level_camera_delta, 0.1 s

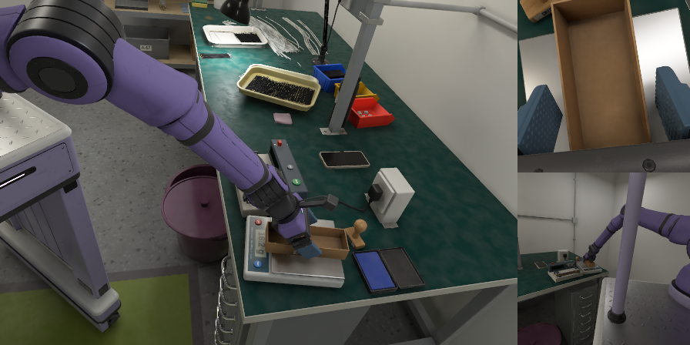R 204 622 501, 67 74 -2, -3 0 -100, 83. Camera 1453, 9 66 75, 99 -13 0

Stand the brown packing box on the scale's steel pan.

R501500500500500500500
